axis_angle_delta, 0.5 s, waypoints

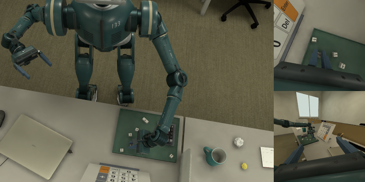R 284 -285 1016, 68 73 -7, 72 -65 25, 110. L 575 154 784, -4 -54 -84, -100 8 0, 14. Base. Camera 889 55 2117, -42 9 -90, 2 100 9

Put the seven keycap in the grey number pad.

left position: -0.1 0.7 3.4; rotation: 0.01 0.00 1.00 13.0; gripper: 1.0
base: 0.0 0.0 0.0
